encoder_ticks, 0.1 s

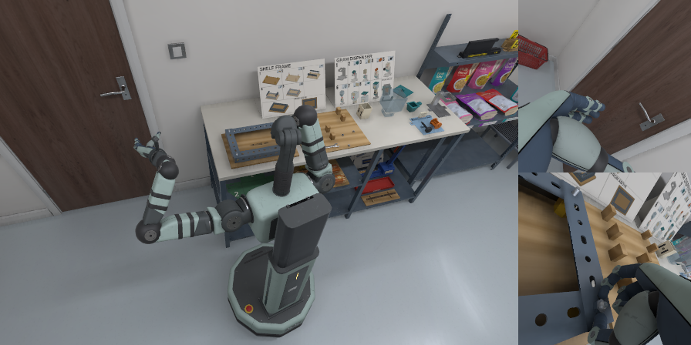R joints 159 -8 2 131 27 -10 58, 421 -297 881, -1 0 -100, 48 -88 -1, 7, tips 10 25 90, 21 51 91, 6 37 60, -8 34 53. L joints 159 83 79 125 85 21 61, 463 396 1181, 93 -38 -5, -34 -88 34, 81, tips 13 10 103, 18 -89 104, 3 -89 105, -11 -90 102. Torso joints 600. Base. Camera -537 438 2081, 55 -31 -77, -45 -89 4
3855,1961,2071,3542,2359,1933,2704,7,10,25,90,21,51,91,6,37,60,-8,34,53,3852,2988,2950,3468,3012,2284,2742,81,13,10,103,18,-89,104,3,-89,105,-11,-90,102,600,0,0,2048

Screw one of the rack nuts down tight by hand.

3854,1961,2070,3541,2359,1934,2704,2,6,29,90,23,47,91,6,37,60,-8,34,53,3852,2988,2950,3468,3012,2284,2742,81,13,10,103,18,-89,104,3,-89,105,-11,-90,102,600,0,0,2048
